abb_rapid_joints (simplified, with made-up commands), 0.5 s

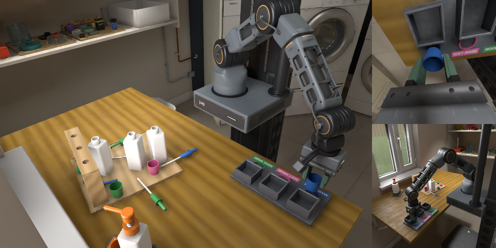R joints -70 48 84 0 48 67, 241 497 91, 0 -1 -100, 7 -100 1, 40. Torso joints 535. Base. Camera 849 693 647, -51 -66 -55, -77 64 -5
MoveAbsJ [-70.1,48.3,84.4,-0.4,47.5,66.6], v10, fine, tool0;
g_MoveTo 39.6;
Set_torso [535.5];
Set_base [0.0,0.0,0.0];

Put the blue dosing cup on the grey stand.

MoveAbsJ [-70.1,50.3,83.9,-0.2,45.7,66.5], v40, fine, tool0;
g_MoveTo 37.4;
